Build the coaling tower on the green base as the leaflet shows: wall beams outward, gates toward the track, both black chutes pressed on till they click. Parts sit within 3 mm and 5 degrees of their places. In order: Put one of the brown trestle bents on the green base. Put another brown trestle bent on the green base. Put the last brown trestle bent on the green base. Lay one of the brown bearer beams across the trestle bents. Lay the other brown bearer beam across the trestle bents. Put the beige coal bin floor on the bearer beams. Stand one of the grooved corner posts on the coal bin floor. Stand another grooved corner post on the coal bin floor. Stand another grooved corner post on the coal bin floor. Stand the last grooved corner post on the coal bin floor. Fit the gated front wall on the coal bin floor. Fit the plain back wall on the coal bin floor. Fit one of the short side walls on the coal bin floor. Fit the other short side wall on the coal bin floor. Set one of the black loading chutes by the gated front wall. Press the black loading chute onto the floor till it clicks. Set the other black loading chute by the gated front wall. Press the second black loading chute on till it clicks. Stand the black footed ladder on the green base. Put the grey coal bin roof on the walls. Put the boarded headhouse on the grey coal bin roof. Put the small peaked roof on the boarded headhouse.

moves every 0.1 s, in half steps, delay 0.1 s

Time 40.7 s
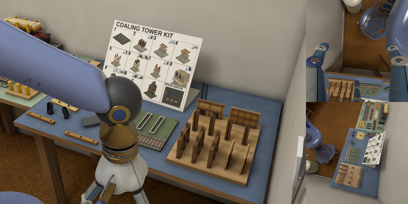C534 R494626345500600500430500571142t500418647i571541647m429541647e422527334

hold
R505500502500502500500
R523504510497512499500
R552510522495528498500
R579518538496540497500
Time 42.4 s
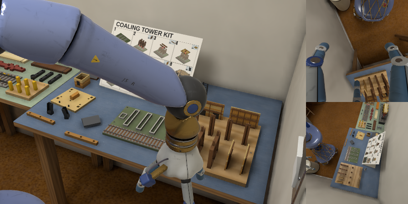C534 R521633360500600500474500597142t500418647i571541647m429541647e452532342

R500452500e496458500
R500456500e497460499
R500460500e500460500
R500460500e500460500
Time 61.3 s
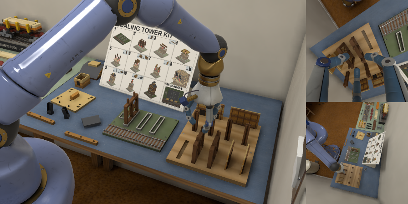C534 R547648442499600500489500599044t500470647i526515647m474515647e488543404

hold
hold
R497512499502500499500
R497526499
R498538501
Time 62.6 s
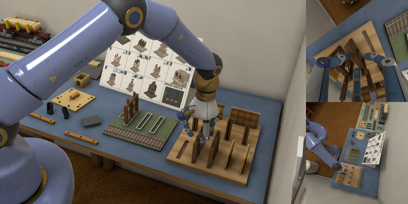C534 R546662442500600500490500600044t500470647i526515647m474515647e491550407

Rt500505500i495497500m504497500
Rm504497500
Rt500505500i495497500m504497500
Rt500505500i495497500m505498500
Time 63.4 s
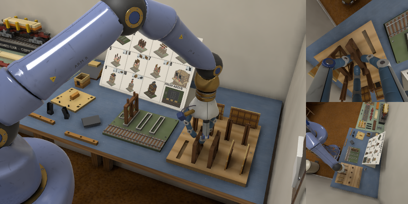C534 R546661442500600500490500600022t500481647i516509647m483510647e491550407

Rt500505500i495497500m505497500
Rt500505500i499499499m501499500
Rt500506500
Rt500507499
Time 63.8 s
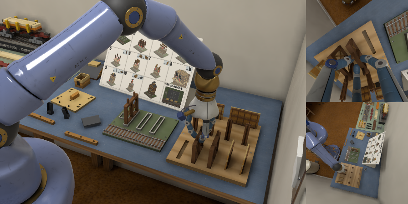C534 R546661442500600500490500600017t500485647i515509648m486508647e491550407

Rt500507499
Rt500507499
Rt500507499
Rt500503498i496497498m502499499
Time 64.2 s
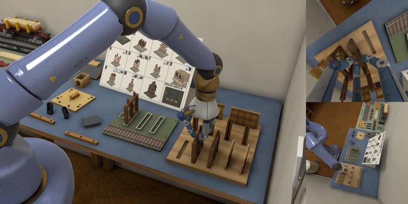C534 R546661442500600500490500600015t500490648i516510648m486508647e491550407

Rt500505497i492494496m507497497
R500498500t500507496i489493495m509495496
R500486500
R500474500
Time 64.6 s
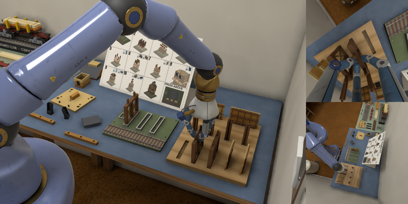C534 R546661442500600500490500600009t500491647i516511647m491505645e491550407

R500474500m503499499
R500480500
R500488500
Ri491491495m503501498
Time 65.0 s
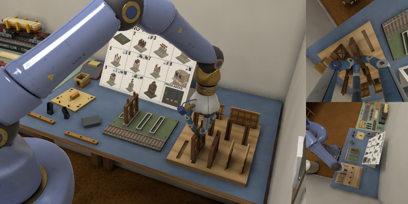C534 R546656442501600500490500600008t500492647i515511647m491503645e490547406

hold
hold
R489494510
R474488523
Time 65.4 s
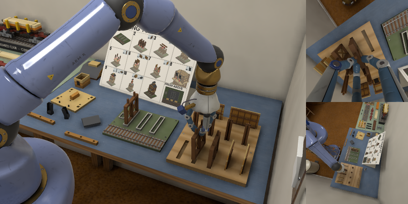C534 R546656443500600500490500600008t500492647i515511647m491504644e489547406

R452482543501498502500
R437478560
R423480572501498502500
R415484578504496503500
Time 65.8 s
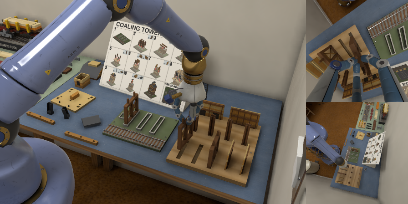C534 R535652454500600501489499599008t500493646i516510648m492504644e484543410

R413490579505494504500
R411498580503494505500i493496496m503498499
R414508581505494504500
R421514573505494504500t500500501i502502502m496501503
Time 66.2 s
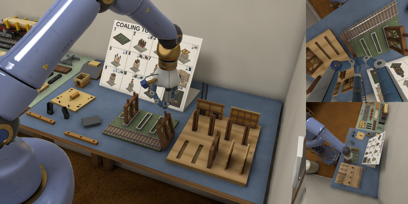C534 R516651472497600503485496599000t500495645i509505644m493505644e475541417

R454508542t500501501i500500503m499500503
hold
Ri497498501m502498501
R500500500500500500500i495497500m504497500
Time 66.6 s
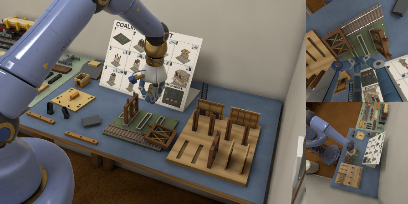C534 R508652480496600505483495598002t500494647i510506647m491506647e472543422

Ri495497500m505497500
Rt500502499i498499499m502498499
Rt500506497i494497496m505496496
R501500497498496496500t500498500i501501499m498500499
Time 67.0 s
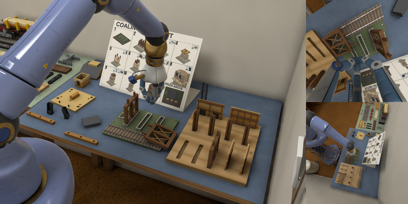C534 R508652480496600504483495598000t500494647i508504648m493505648e472543422

R499504494496488493500t500470505i524514504m475514504
R499508489493476486500t500443502i548527502m452527502
R499512485486462478500t500443499i551529499m449529499
R498516483482454473500t500461495
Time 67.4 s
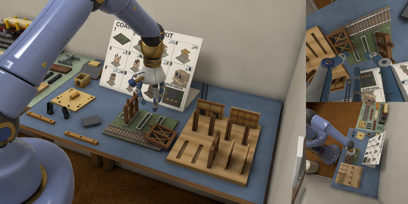C534 R508654478503600500469501595069t500455652i536521652m464521652e470543423

R497518481478450471500
R498518479474446471500
R495518478468446474500t500498499
R496518479466450475500i501501499
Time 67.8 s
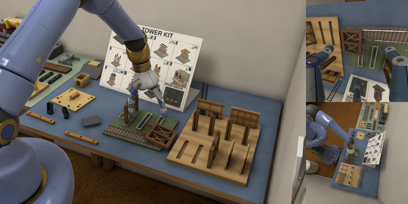C534 R508657473526596488438526574126t500429647i562535647m438535647e461543428

R498520479465452476500
R497518481467458479500
R499514485471470484500
R499510489478480489500
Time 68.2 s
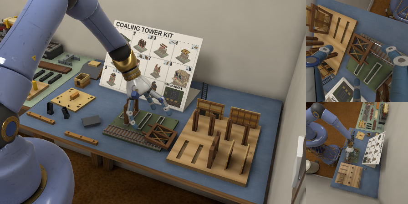C534 R508661469545586477424551541127t500429647i562536647m438535647e451547434

R501506493487488493500
R501504497495494498500
R499502498
hold
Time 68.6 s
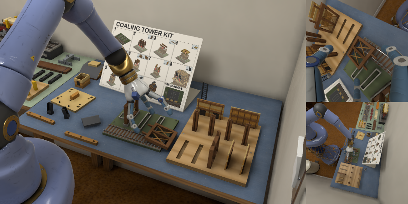C534 R508662468550582473423557530127t500429647i562536647m438535647e448550437

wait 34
R502500499
hold
hold
hold
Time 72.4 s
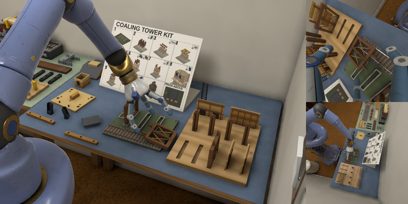C534 R508662467550582473423557530127t500429647i562536647m438535647e448550437

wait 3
R509512495
R517524493501500502500
R519528493
R517524493
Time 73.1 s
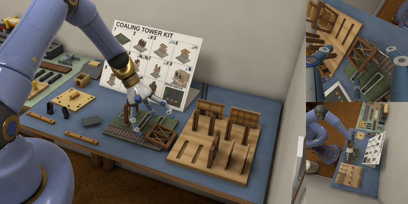C534 R511666466550583474423556530127t500429647i562536647m438535647e450552438

R512520494
R509516495
R505508497
hold
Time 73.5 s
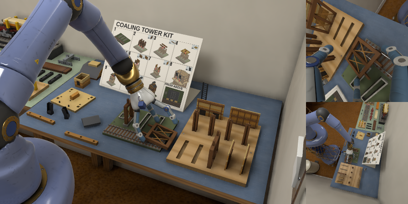C534 R513670465550583474423556530127t500429647i562536647m438535647e452555439

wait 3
R502502499
R502504499
R502504499
R502504499501498502500
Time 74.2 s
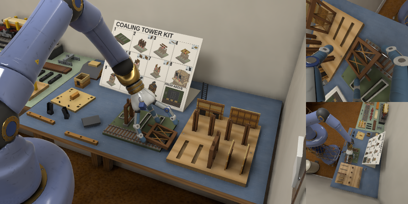C534 R513670465550583474423556530127t500429647i562536647m438535647e452556439

hold
R502502499
hold
hold
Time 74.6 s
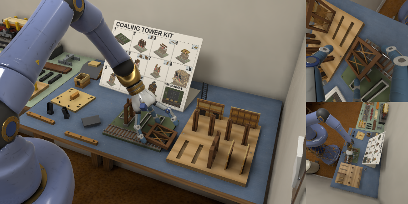C534 R514671465549583475422555530127t500429647i562536647m438535647e452556439

hold
Rt500506500i496497500m504498500
hold
Ri496497500
Ri495498500m504498500
Ri495498500
Rt500501500i495498500m504498500
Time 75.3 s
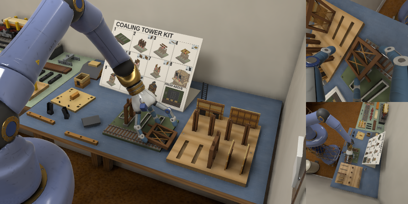C534 R514671465549583475422555530115t500435647i557533646m443533647e452556439

Rt500502500i495497500m504498500
Rt500503500i500500501m499501500
Rt500503500m499501500
Rt500503500i500501500
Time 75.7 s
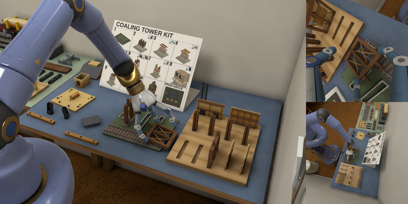C534 R514671465549583475422555530112t500437647i556532647m443532647e452556439

Rt500503500i500501500
Rt500503500
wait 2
Rt500501500
hold
Rt500501500
Rt500499500i496497500m504498500
Rt500498500i499499500m502499500
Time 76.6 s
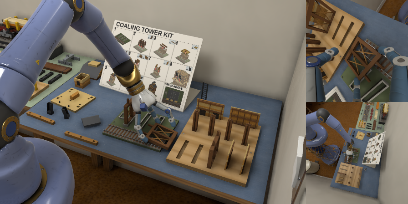C534 R514671465549583475422555530110t500442647i556533647m443533647e452556439

Rt500501500i496498500m500501500
Ri500501500m499501500
Rm500501500
hold
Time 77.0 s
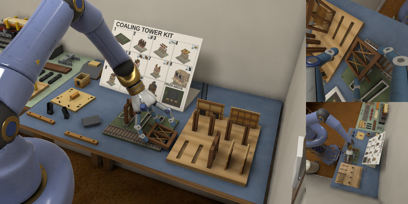C534 R514671465549583475422555530109t500442647i555532647m442533647e452556439

Rt500501500
Rt500497500i498499500m502499500
Rt500501500i493496501m507496501
Rt500505500i488493501m512494501
Rt500508500i487493501m513493501
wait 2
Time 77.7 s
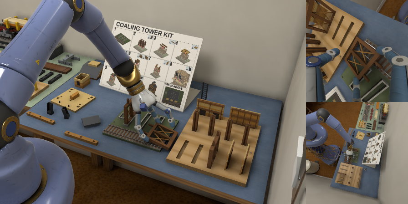C534 R514671465549583475422555530102t500446647i554528647m444529647e452556439

hold
hold
hold
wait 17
R501496497502502504500
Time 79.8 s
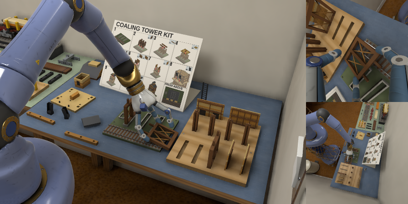C534 R514671465549583475422555530100t500449647i554527647m444528647e452556439

R505488497505502509500
R510480497506500515500
R512476496507500519500
R512478496507500519500
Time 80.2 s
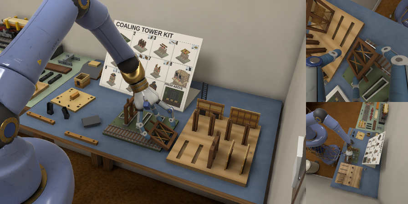C534 R515669465542588477418548532099t500449647i554527647m444528647e457553436

R512478496507500519500
R512480496508502520500
R513484495508502520500
R513484495507502519500
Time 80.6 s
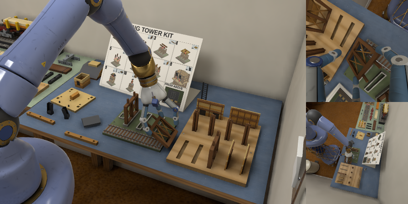C534 R517665464529594483413533535099t500449647i554527647m444528647e466547428

R513486495507502519500
R513486495510500519500
R515488494510500519500
R517488493508502520500
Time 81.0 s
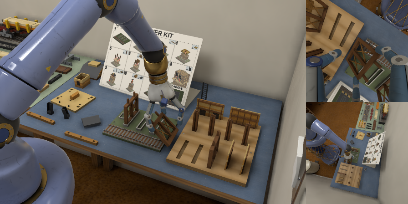C534 R519662463515598489409519538099t500449647i554527647m444528647e475545421

R517490493507502519500
R517490493507500519500
R515490494508500520500
R514492493508502520500
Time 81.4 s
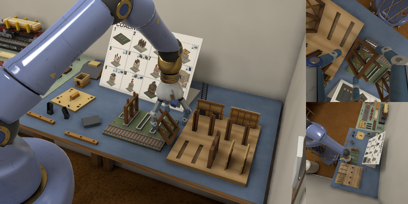C534 R522660462501600495408503539099t500449647i554527647m444528647e483546413

R517494493507502519500
R517494493507500519500
R517496493508500520500
R517496493508502520500
